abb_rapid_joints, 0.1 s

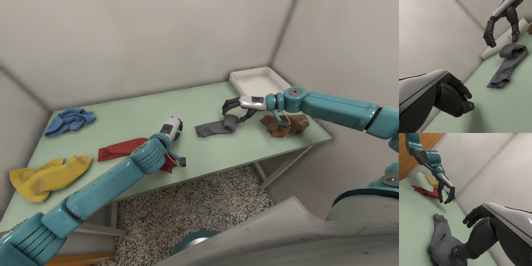R joints 33 75 -42 96 149 -35 -88, 499 -312 875, 31 42 -85, 50 69 52, 58, tips 15 10 124, 21 83 125, 4 83 125. L joints 52 15 -72 102 -6 -53 56, 527 -86 848, 42 -27 -87, -73 47 -50, 8, tips 15 -35 124, 21 -58 125, 4 -58 125. Torso joints 257. Base. Head -22 52. Camera 158 -28 1304, 57 -23 -79, -38 -93 0
T_ROB_R: MoveAbsJ [32.7,74.9,-42.4,96.4,149.2,-35.0,-87.9], vmax, fine, tool0;
T_ROB_R: g_MoveTo 58.1;
T_ROB_R: Set_thumb [14.8,10.3,124.5];
T_ROB_R: Set_index [21.0,83.3,125.3];
T_ROB_R: Set_middle [4.2,83.5,125.4];
T_ROB_L: MoveAbsJ [51.6,14.9,-72.0,101.6,-6.1,-52.5,56.2], vmax, fine, tool0;
T_ROB_L: g_MoveTo 7.6;
T_ROB_L: Set_thumb [14.9,-35.5,124.1];
T_ROB_L: Set_index [20.8,-57.8,125.3];
T_ROB_L: Set_middle [4.0,-58.3,125.4];
Set_torso [256.7];
Set_base [0.0,0.0,0.0];
Set_head [-22.0,52.1];

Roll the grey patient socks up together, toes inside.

T_ROB_R: MoveAbsJ [27.7,73.1,-39.0,94.6,154.7,-35.2,-94.9], vmax, fine, tool0;
T_ROB_R: g_MoveTo 58.5;
T_ROB_R: Set_thumb [14.9,10.0,124.4];
T_ROB_R: Set_index [21.0,83.5,125.3];
T_ROB_R: Set_middle [4.3,83.7,125.4];
T_ROB_L: g_MoveTo 7.4;
T_ROB_L: Set_thumb [14.7,-35.3,123.9];
T_ROB_L: Set_index [20.8,-58.0,125.4];
T_ROB_L: Set_middle [4.1,-58.2,124.8];
Set_base [0.2,-0.1,0.0];
Set_head [-21.9,52.1];
